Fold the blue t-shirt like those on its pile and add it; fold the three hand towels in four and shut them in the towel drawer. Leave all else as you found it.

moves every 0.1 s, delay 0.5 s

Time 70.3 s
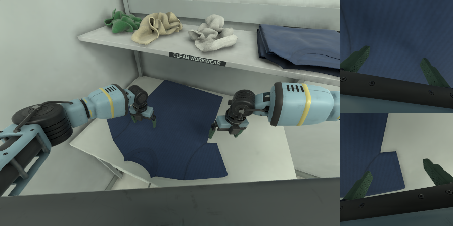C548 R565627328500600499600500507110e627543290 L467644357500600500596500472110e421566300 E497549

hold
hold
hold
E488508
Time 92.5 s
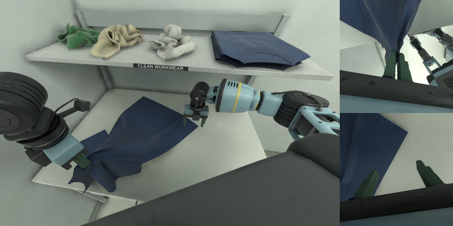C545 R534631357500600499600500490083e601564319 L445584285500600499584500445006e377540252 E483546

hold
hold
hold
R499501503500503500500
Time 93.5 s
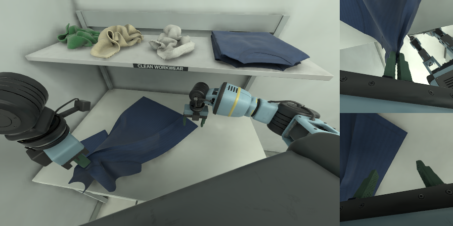C545 R533632358501600500599499487083e599573317 L445584286500600499584500445006e377540252 E483546

R491512526500518500495
R491511528500518500500
R491511528501517500496
R492510526501515500500
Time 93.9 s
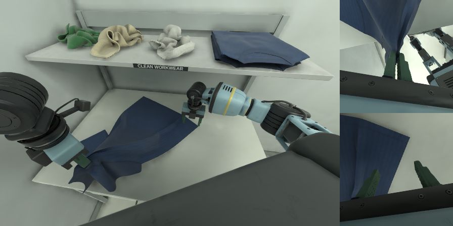C545 R531636364500600499595500468072e593575319 L445584286500600499584500445006e377540252 E483546

R492509524501512500500
R494506519501509500500
R496504513501507500500
R498502507
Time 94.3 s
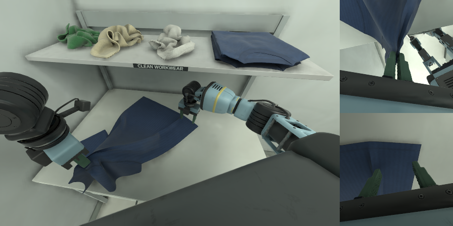C545 R527641376500600499583499444063e579576322 L445584286500600499584500445006e377540252 E483546

R499501502500501500497
R500500500
hold
hold
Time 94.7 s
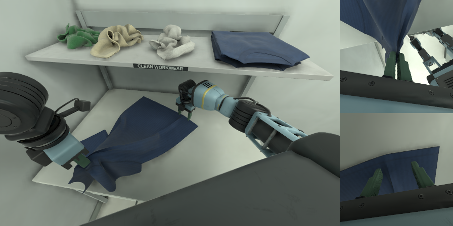C545 R524645385500600499572499430063e567575323 L445584286500600499584500445006e377540252 E483546

hold
hold
hold
R501500499
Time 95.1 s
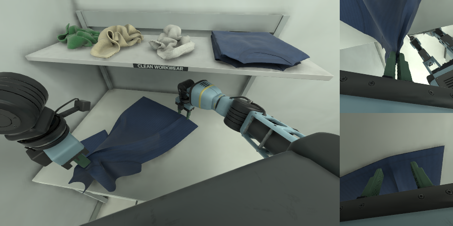C545 R523645386500600500570500429060e566575323 L445584286500600499584500445006e377540252 E483546

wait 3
R500501500
R500503499
R501505497
R501504497
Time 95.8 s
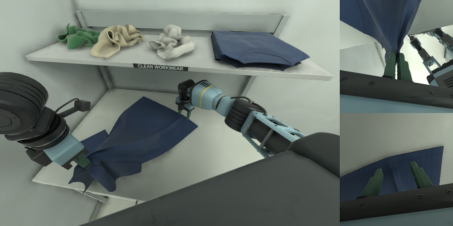C545 R524645386500600500570500429060e566575323 L445584286500600499584500445006e377540252 E483546

R501504498
R500505499
R500505500
R500504500
R500504500
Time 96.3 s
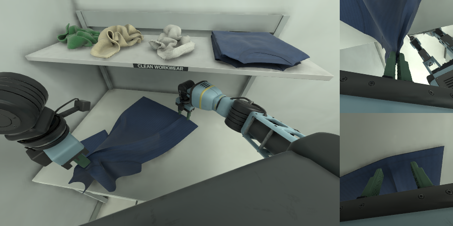C545 R524647385500600500570500429060e567576323 L445584286500600499584500445006e377540252 E483546

R500505500
R500505500
R500505500
R500504500
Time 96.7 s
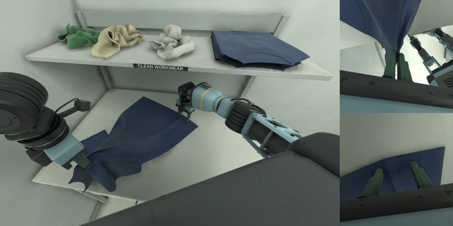C545 R524648385500600500570500429060e567576322 L445584286500600499584500445006e377540252 E483546

R500504500
R500504500
R500505500
R500500500
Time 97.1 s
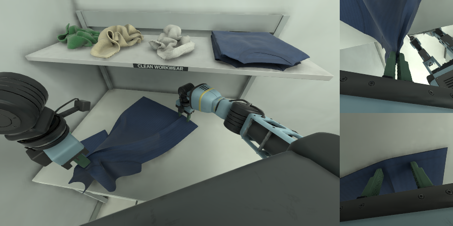C545 R524650385500600500570500429060e565577322 L445584286500600499584500445006e377540252 E483546

hold
hold
hold
hold
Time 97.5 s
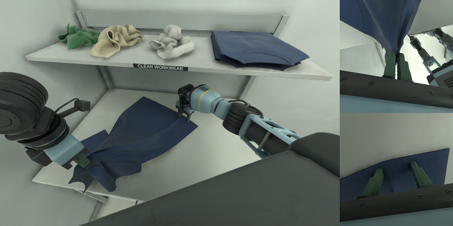C545 R524652385500600500570500429059e565577322 L445584286500600499584500445006e377540253 E483546

hold
hold
R501501499
R501502499500500500490
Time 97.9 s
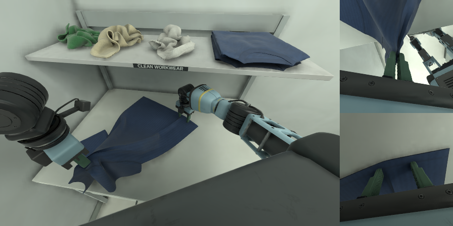C546 R524651385500600500570500429060e565577322 L445584286500600499584499445006e377540252 E483546

R500503500500500500490
R500503500500500500490
R500503500500500500497
hold
hold
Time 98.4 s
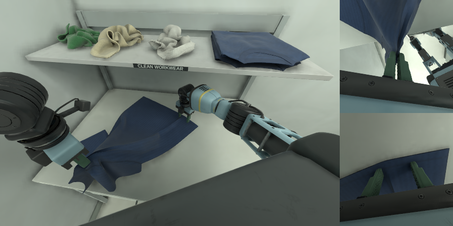C545 R524651385500600500570500429059e565577322 L445584286500600499584500445006e377540252 E483546

R501503499500500500490
R501503500500500500490
R501503500500500500497
hold
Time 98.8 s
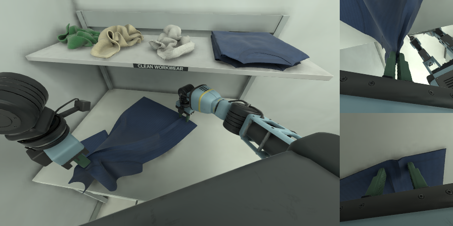C545 R524651385500600500570500429048e565577322 L445584286500600499584500445006e377540252 E483546

R501503500500500500490
R501503500500500500490
R501504500500500500497
hold
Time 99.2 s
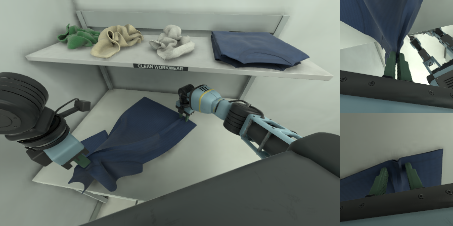C545 R524651385500600500570500429036e566577322 L445584286500600499584500445006e377540252 E483546

R501503500500500500490
R501503500500500500490
R501504500500500500496
hold
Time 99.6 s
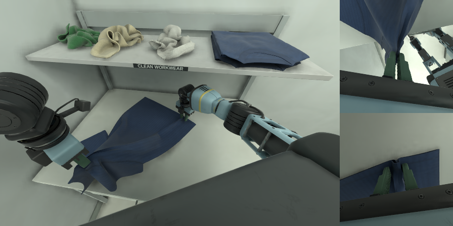C545 R524651385500600500570500429024e566578322 L445584286500600499584500445006e377540252 E483546

R501503500499500499494
R501503500499500499494
R500503500500500500500
hold
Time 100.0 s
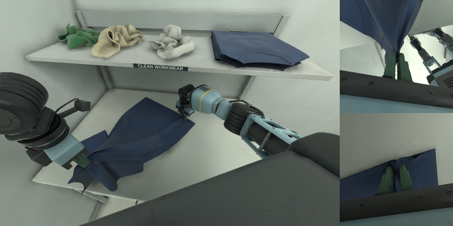C545 R524651385499600500570501429012e566578322 L445584286500600499584500445006e377540252 E483546

hold
hold
R501504499
hold
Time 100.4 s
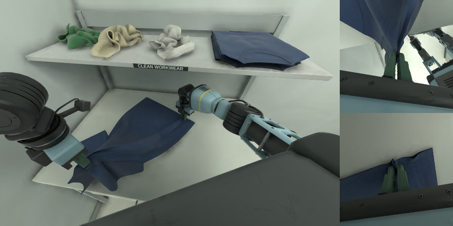C545 R524651385500600500570500429007e565577322 L445584286500600499584500445006e377540252 E483546

hold
hold
hold
hold
R500503500
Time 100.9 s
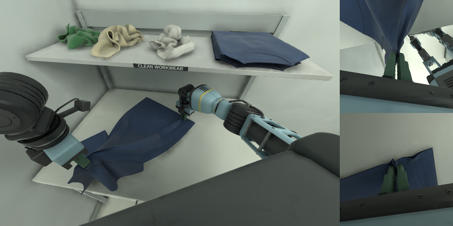C545 R524651385500600500570500429007e566577322 L445584286500600499584500445006e377540252 E483546

hold
hold
hold
hold
hold
R501504499
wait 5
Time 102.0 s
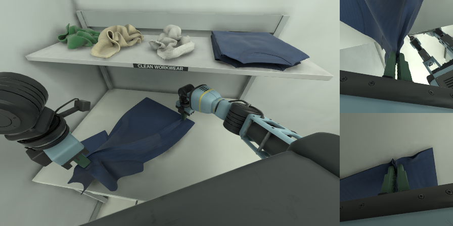C545 R524651385500600500570500429007e565577322 L445584286500600499584500445006e377540252 E483546

hold
hold
R500503500
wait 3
R501504499
hold
hold
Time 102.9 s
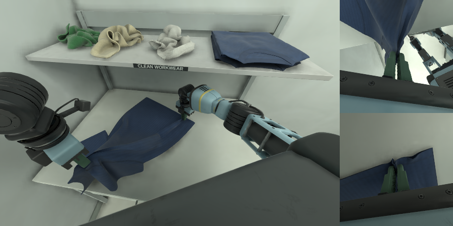C545 R524651385500600500570500429007e565577322 L445584286500600499584500445006e377540252 E483546

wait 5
R501503500
hold
hold
hold
R500504499
hold
hold
hold
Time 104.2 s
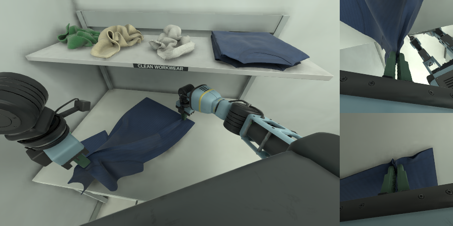C545 R524651385500600500570500429007e566577322 L445584286500600499584500445006e377540252 E483546

hold
hold
hold
R501503500
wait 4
R501497498
R502494495
R504488493
R504482491
R504479490
R504480490
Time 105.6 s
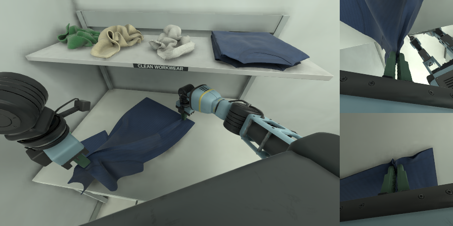C545 R524651385500600500570500429007e566577322 L445584286500600499584500445006e377540252 E483546

R503484493
R502489495
R501495497
hold
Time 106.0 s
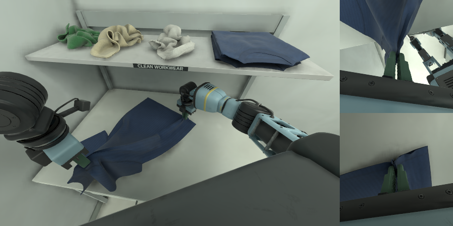C545 R526644381500600500571500429007e576576322 L445584286500600500584500445006e377539252 E483546

hold
hold
hold
R499500500
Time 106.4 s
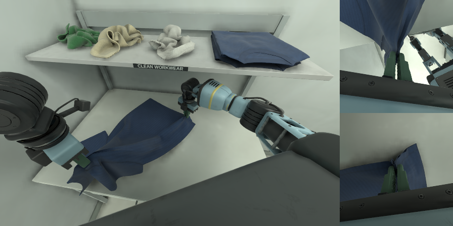C545 R527639379500600500570500429007e580575322 L445584286500600499584500445006e377540252 E483546

hold
R499501501
hold
hold
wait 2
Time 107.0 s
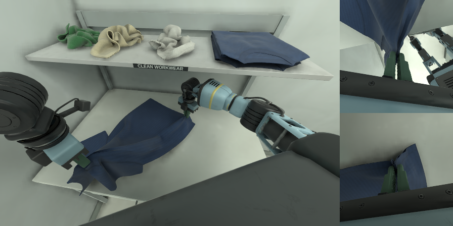C545 R526638379500600500570500429007e580574322 L445584286500600499584500445006e377540252 E483546

hold
L500500501 B499501499
L499500502 B498501498
L499500501500499500500 B497501497
L499500501 B496502496
L499500503 B495502495
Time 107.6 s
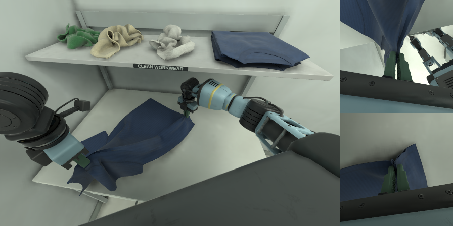C545 R526639379500600500570500429007e579574322 L445584286500600499584500445006e377540252 E483546

R500500499 L498500503500499500500 B495502495
L498499504 B494503494
L497499505500499500500 B493504493
L497500504500498500500 B493504492
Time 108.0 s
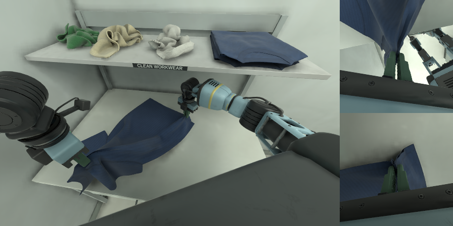C546 R526639379500600500570500429007e579574322 L445584286500600499584500446006e377540252 E483546

L497500504500498500500 B492504491
L497500506500498500500 B491504490
L497500506500498500500 B490505490
L496500506501498500500 B490505489
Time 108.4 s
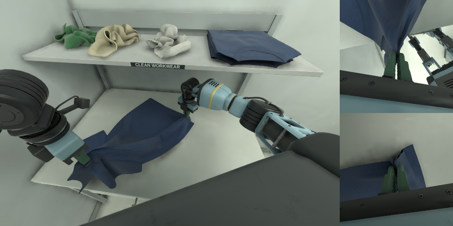C546 R526639379500600500570500429007e579574322 L444584288500600499585499447006e377540252 E483546

L495500506501498500500 B489506489
L496499507500498500500 B489506488
L496499507500498500500 B488506487
L496500508500498500500 B487506487
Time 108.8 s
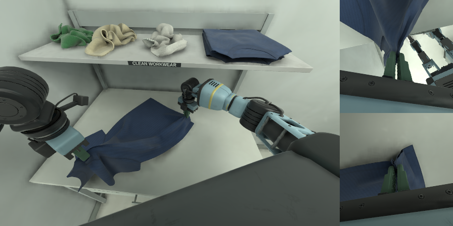C546 R526639379500600500570500429007e579574322 L442584291500600499587499450006e376540252 E483546

L495500508500497500500 B487506487
L494500507500497500500 B487507486
L494500508500497500500 B486507485
L494500508500497500500 B486507485
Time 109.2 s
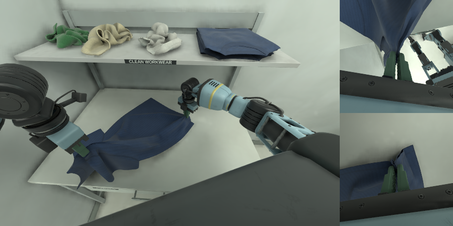C546 R526639379500600500570500429007e580574322 L441584294500600500588500453006e377540252 E483546

L494499508500497500500 B486507485
L494499509500497500500 B485507485
L493500509500497500500 B485508484
L493500508500497500500 B485508484
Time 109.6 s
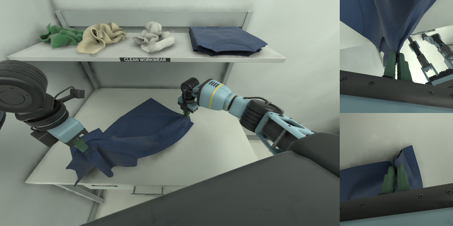C546 R526639379500600500571500429007e580574322 L438584297500600499591499458006e377540252 E483546

L493500508501497500500 B485508484
L493500509501497500500 B485507484
L493500508500497500500 B485507484
L494500508500497500500 B485508484
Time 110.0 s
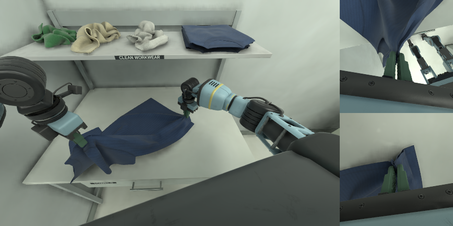C545 R526639379500600500571500429007e579574322 L435584301500600499592499462006e377541253 E483546

L493500508500497500500 B485508484
L492500508500497500500 B485508485
L493500508500497500500 B485507485
L493500508500497500500 B486507485
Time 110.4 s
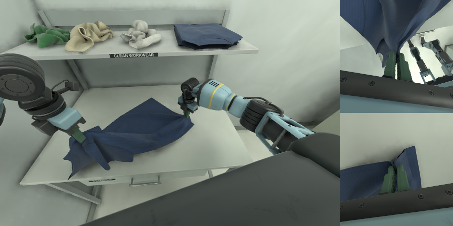C545 R526639379500600500571500429006e579574322 L432584305500600500594500467006e377541253 E483546

L494499507500497500500 B486507485
L493500507500498500500e500496500 B486507485
L493500507500498500500 B487507486
L493499506501497500500 B487507486
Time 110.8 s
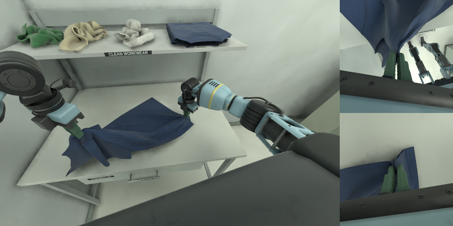C545 R526639379500600500571500429006e580574322 L429584309500600500596499471006e377541253 E483546

L493499507501497500500 B487506487
L493500506500498500500 B488506487
L495500505500498500500 B489506488
L495500506500498500500 B489506488
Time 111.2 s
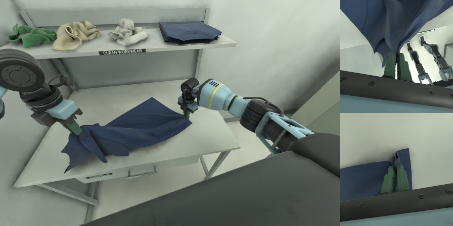C545 R526639379500600500571500429006e580575322 L426584312501600499597499475006e377540253 E483546

L494500505500498500500 B489505489
L495500504500498500500 B490505490
L495499504500498500500 B491504491
L495500504500498500500 B492504491
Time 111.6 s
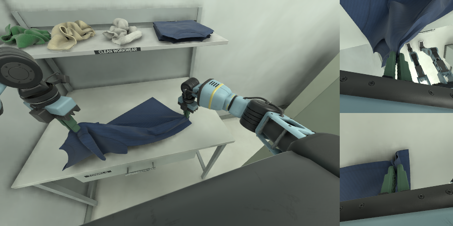C545 R526639379500600500571500429006e579574322 L423584314500600500598499479006e377540253 E483546

L496500504 B492504491
L496500504500499500500 B493504492
L497499503500499500500 B494503494
L497500502500499500500 B495502495
